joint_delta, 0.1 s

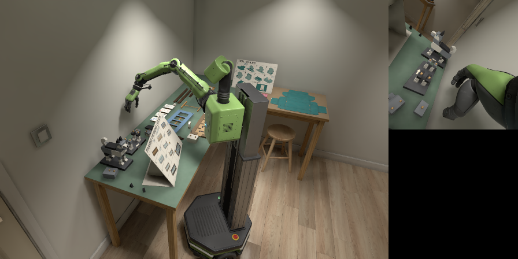R joints -42 123 67 48 85, 537 -503 221, 12 -8 -99, 71 70 3, 64, tips 15 8 124, 24 86 126, 6 86 125, -10 41 66. Torso joints 665. Base. Camera 479 1048 1072, -21 -80 -57, -97 24 2

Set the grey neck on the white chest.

R502501496506502501t500500500i500500500m500500500r500500500 T484 B500500500
